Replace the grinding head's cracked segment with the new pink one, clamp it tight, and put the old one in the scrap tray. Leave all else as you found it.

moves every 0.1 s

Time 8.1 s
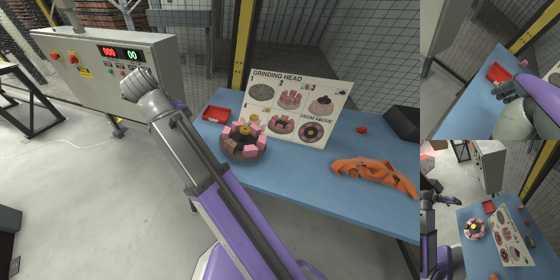C546 R466586358500600500538500593093t515490622i521603619m504605623r487605619l472601598e474549315

R501499500
hold
Ri501500500r500493502l500498501
Ri502500500m501500500r500464501l501481507
Rm502500500r501442485l504457503
Rm502500500r503440464l509440482
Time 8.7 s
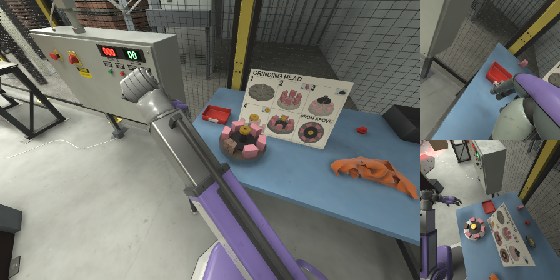C546 R466586358500600500538500593093t515490622i523603619m505605623r487570620l473581605e474549315

Ri501500500r504462462l509452467
Rr503484473
Rr501498490l502495487
Rr500499495l502498497
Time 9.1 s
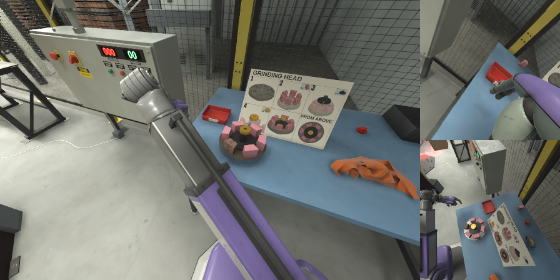C546 R466586358500600500538500593093t515490622i524603619m506605623r491532582l481533575e474549315

Rl501499498
R501500499r500499497
Re499501500
Rl501500499
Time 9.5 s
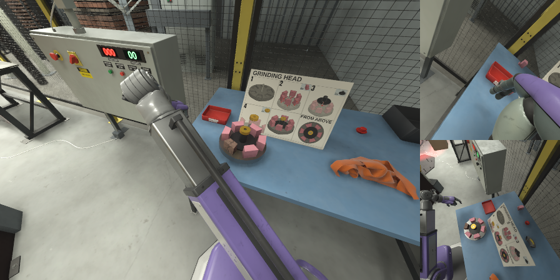C546 R466587358500600500538500593093t515490622i524603619m506605623r491532579l481532572e474550315

Rl501500499e500499500
Re500499500
Re499499500
hold
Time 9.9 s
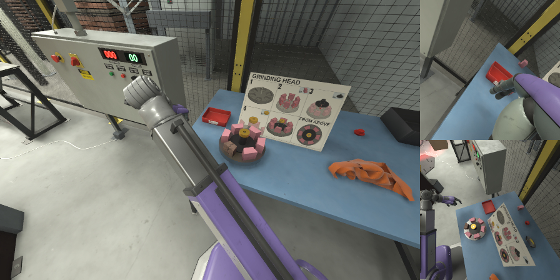C546 R466591358500600500538500593093t515490622i524603619m506605623r491532578l481532571e474554315

R501500500e500499500
Re500499500
Re500498500
Re501498500
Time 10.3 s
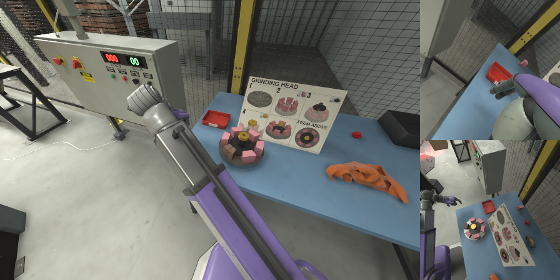C546 R466597358500600500538500593093t515490622i524603619m506605623r491532578l481532571e474559315

Re500498500
Re500499500
Re500498500
Re500498500
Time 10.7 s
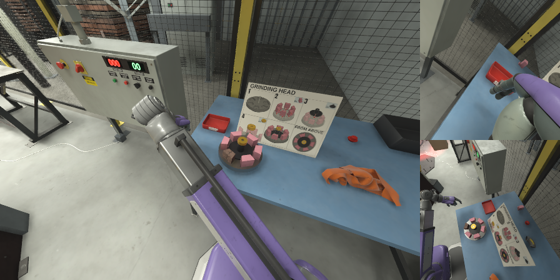C546 R466604358500600500538500593093t515490622i524603619m506605623r491532578l481532571e475565314

Re500497499
Re500497499
Re501497500
Re501497500
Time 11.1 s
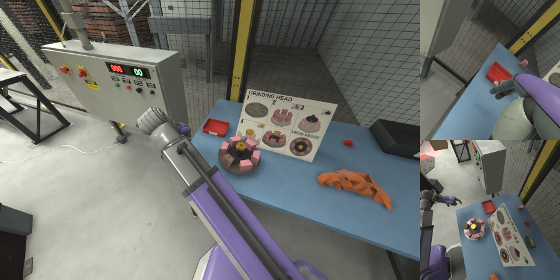C546 R466613358500600500538500593093t515490622i524603619m506605623r491532578l481532571e475573314

Re501497500
Re500497499
Re500497500
Re500497500
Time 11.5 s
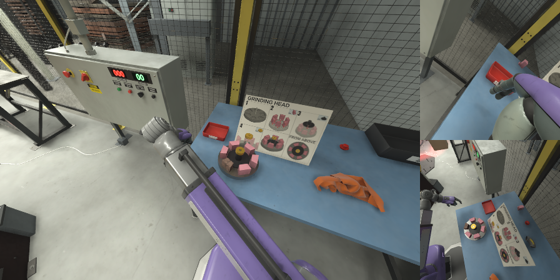C546 R466622358500600500538500593093t515490622i524603619m506605623r491532578l481532571e476580313

Re500496499
Re500497500
Re500497500
Re500497500
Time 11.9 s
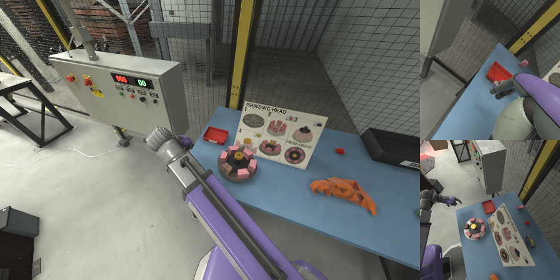C546 R466632358500600500538500593093t515490622i524603619m506605623r491532578l481532571e476588313

Re500497500
Re500496499
Re500496499
Re500497500
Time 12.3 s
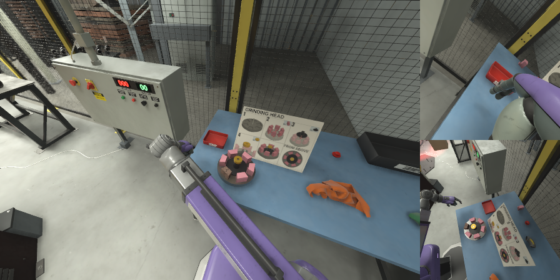C546 R466640358500600500538500593093t515490622i524603619m506605623r491532578l481532571e476595313

Re500497500
Re500497500
Re500496500
Re500496500
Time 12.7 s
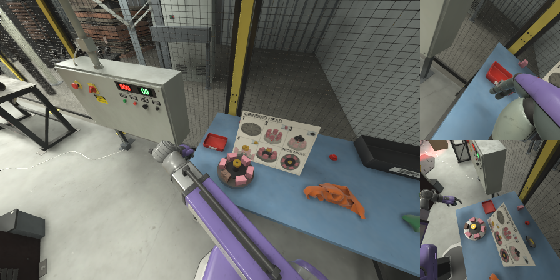C546 R466647358500600500538500593093t515490622i524603619m506605623r491532578l481532571e476601313

Re500496500
Re500496500
Re500496500
Re500496500
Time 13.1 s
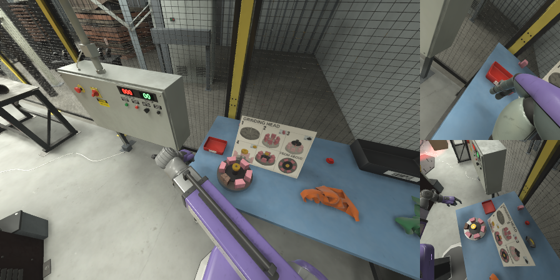C546 R466657358500600500538500593093t515490622i524603619m506605623r491532578l481532571e477609312

Re500497500
Re499498501
R501498499e499497500
Re499497500
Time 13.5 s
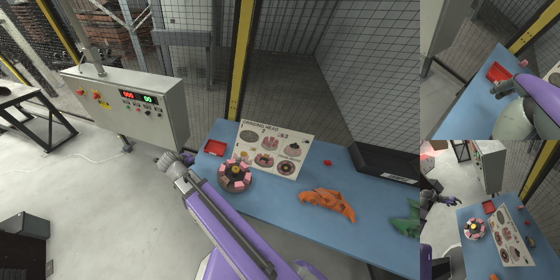C546 R466663358500600500538500593093t515490622i524603619m506605623r491532578l481532571e477614312

Re499498500
Re499498501
hold
R501498500
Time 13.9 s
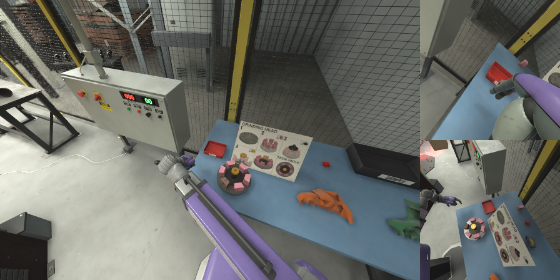C546 R466667358500600500538500593093t515490622i524603619m506605623r491532578l481532571e477617312

Re499499501
hold
Re499499500
hold
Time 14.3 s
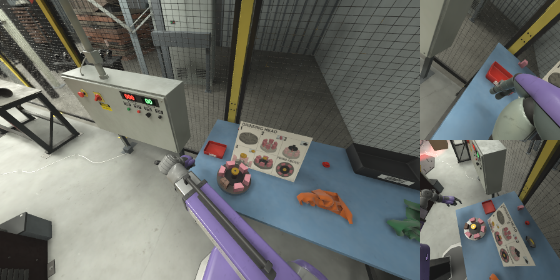C546 R466667358500600500538500593093t515490622i524603619m506605623r491532578l481532571e477618312

hold
hold
hold
hold
B499502498
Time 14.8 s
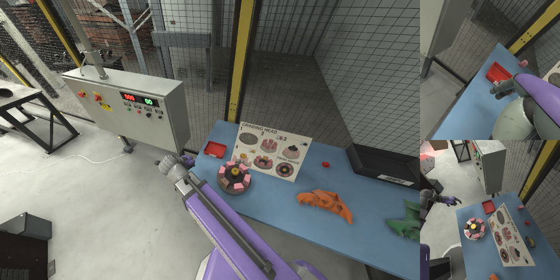C546 R466668358500600500538500593093t515490622i524603619m506605623r491532578l481532571e477617312

B497506495
B495509492
B493512489
B491516485
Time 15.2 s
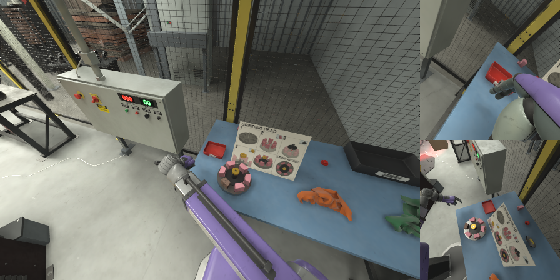C546 R466668358500600500538500593093t515490622i524603619m506605623r491532578l481532571e477618312

B489519482
B488522480
B486525477
B485528474
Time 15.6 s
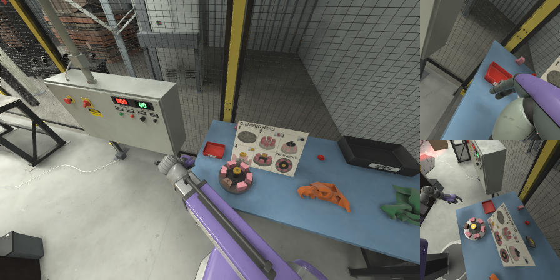C546 R466668358500600500538500593093t515490622i524603619m506605623r491532578l481532571e477618312

B483530472
B482533470
B480537467
B479539465
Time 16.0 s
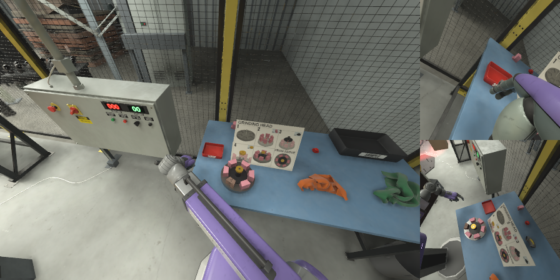C546 R466668358500600500538500593093t515490622i524603619m506605623r491532578l481532571e478618312

B478541462
B477543460
B476545459
B475548457
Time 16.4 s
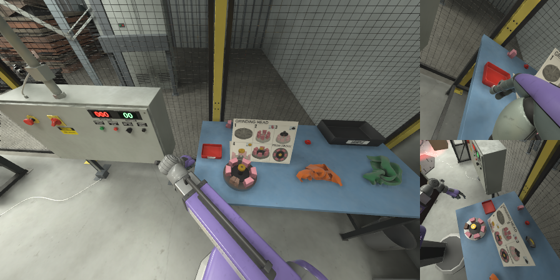C546 R466668358500600500538500593093t515490622i524603619m506605623r491532578l481532571e478618312

B475549456
B474550454
B473551454
B472552452
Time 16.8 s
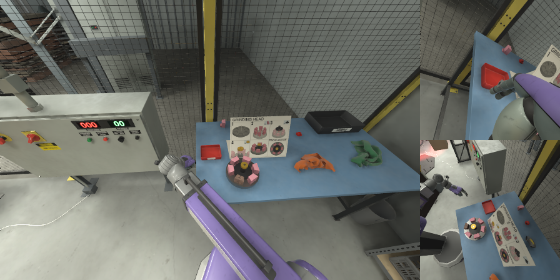C546 R466668358500600500538500593093t515490622i524603619m506605623r491532578l481532571e478617312

B472554451
B472554451
B472554451
B472555450
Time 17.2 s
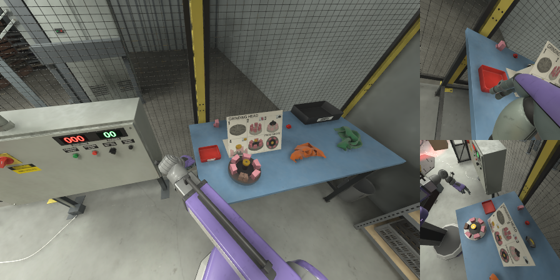C546 R466668358500600500538500593093t515490622i524603619m506605623r491532578l481532571e478617312

B472555451
B472554451
B472553451
B472554451
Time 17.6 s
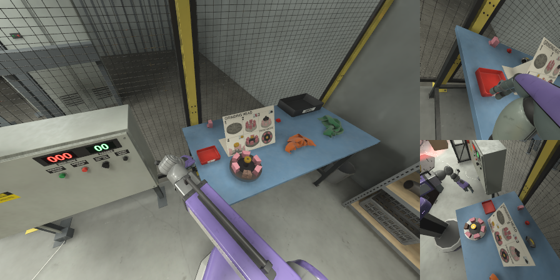C546 R466667358500600500538500593093t515490622i524603619m506605623r491532578l481532571e476617312

B473552453
B473551453
B474549455
B475548456
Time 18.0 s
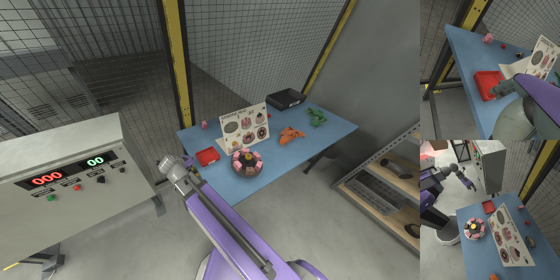C546 R466667358500600500538500593093t515490622i524603619m506605623r491532578l481532571e478617312

B475547458
B476544460
B477543461
B479541463
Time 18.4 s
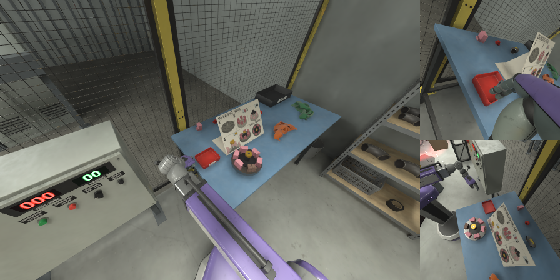C546 R466667358500600500538500593093t515490622i524603619m506605623r491532578l481532571e478617312

B480538466
B481535468
B482532470
B484529472
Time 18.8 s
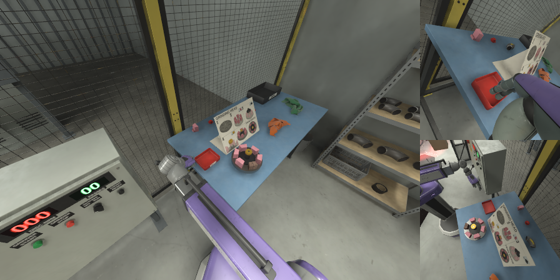C546 R466667358500600500538500593093t515490622i524603619m506605623r491532578l481532571e478617312

B486527475
B487524478
B488521481
B490518484
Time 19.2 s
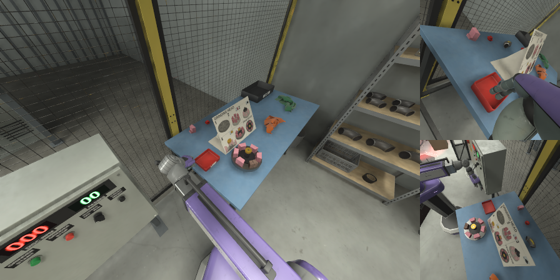C546 R466667358500600500538500593093t515490622i524603619m506605623r491532578l481532571e478617312

B492514487
B494511490
B496508493
B497504496
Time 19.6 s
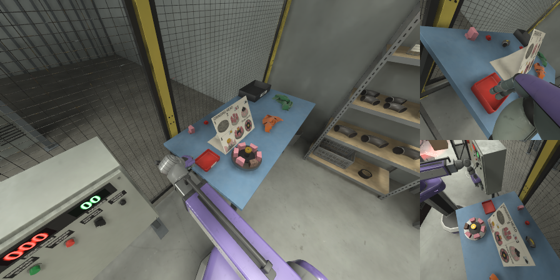C546 R466667358500600500538500593093t515490622i524603619m506605623r491532578l481532571e477617312

hold
hold
hold
hold
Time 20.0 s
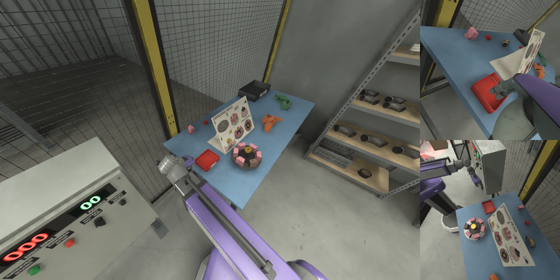C546 R466668358500600500538500593093t515490622i524603619m506605623r491532578l481532571e477617312

hold
hold
B500501499
B499507495
B498516490
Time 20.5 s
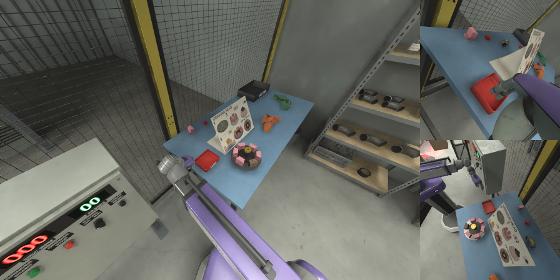C546 R466667358500600500538500593093t515490622i524603619m506605623r491532578l481532571e476618312

B497526485
B496535479
B496543473
B496548470
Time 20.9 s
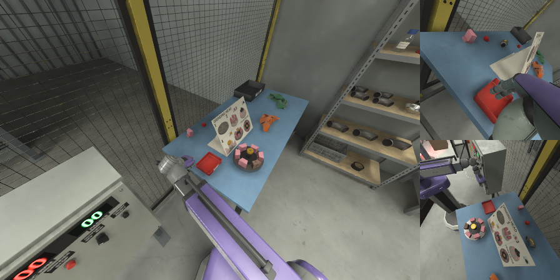C546 R466668358500600500538500593093t515490622i524603619m506605623r491532578l481532571e478618311

B495553467
B495557464
B495559463
B495559464
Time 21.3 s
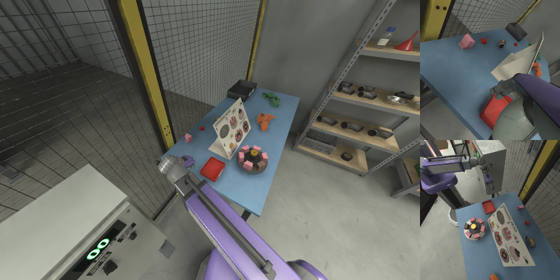C546 R466668358500600500538500593093t515490622i524603619m506605623r491532578l481532571e479617311

B495557465
B495554466
B495549469
B496542474
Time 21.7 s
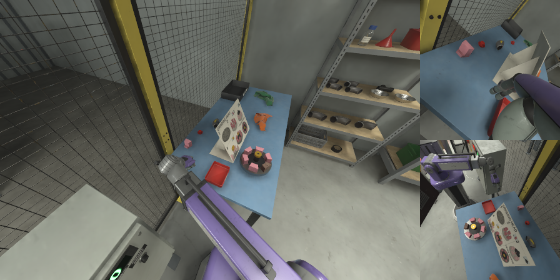C546 R466668358500600500538500593093t515490622i524603619m506605623r491532578l481532571e479617311

B496535479
B497526484
B498516490
B500506495
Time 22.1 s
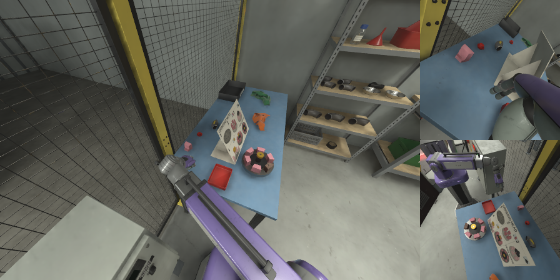C546 R467667357500600500538500593093t515490622i524603619m506605623r491532578l481532571e478617312

hold
hold
hold
hold
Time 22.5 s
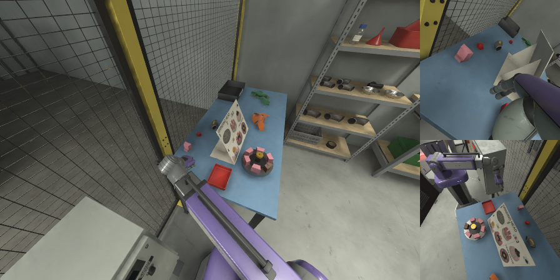C546 R466668358500600500538500593093t515490622i524603619m506605623r491532578l481532571e477617312

hold
hold
R511497502500503500500t500502500i500499500m500498500
R522494506500507500500t500505500i500496501m500495500
R534494510500512500500t500508500i500493502m500492500
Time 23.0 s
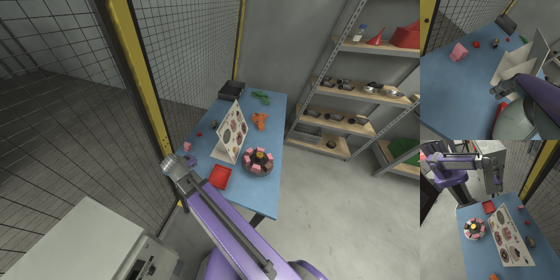C546 R471666359500600500542500591093t515492622i524602619m506603623r491532578l482532571e479617314

R542495512500516500500t500510500i500491503m500490500
R548496513500520500500t500511500i500491503m500489500
R550497514500522500500t500503500i500491502m501500500
R551498515500524499500t500509500i499489501m500497500r500499498l501500499
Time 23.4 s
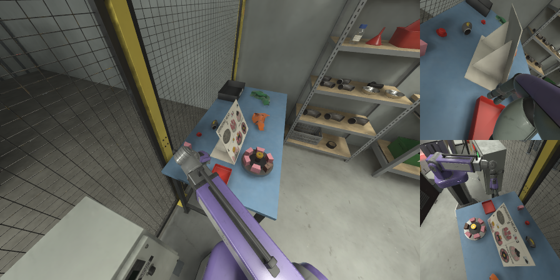C546 R490665365499600500566501575073t515503622i524591623m506592623r491532578l482532571e490615321

R551498515500526499500t500499500i499500500r500500499l501500500
R551498514500527499500t500502500i500501500m500495500
R551499514500528499500t500503500i500499500
R551499514500528499500t501519499i500489501m500491500r500499497l501500497
